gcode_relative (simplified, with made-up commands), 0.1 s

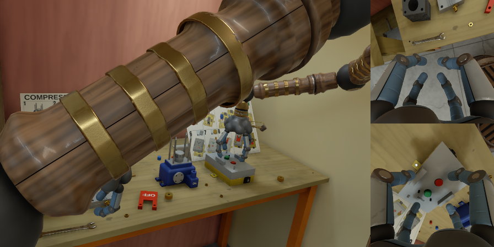R 638 -392 112, 2 0 -100, 25 97 0, 118, tips 0 -67 179, 63 0 179, 0 70 179, -63 0 179. L 532 346 164, 40 9 -91, 27 -96 2, 43, tips 0 31 178, 31 0 179, 0 -31 179, -31 0 179. Camera -85 634 601, 69 -66 -29, -66 -74 11

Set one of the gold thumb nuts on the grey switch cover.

T1 G91 G1 X-12.1 Y-10.7 Z8.4 A-0.1 B-1.4 C-3.8 S97.1
T1 M100 (thumb) 0.0 4.4 0.0
T1 M100 (index) -2.8 0.0 0.0
T1 M100 (middle) 0.0 -4.4 0.0
T1 M100 (ring) 2.6 0.0 0.0
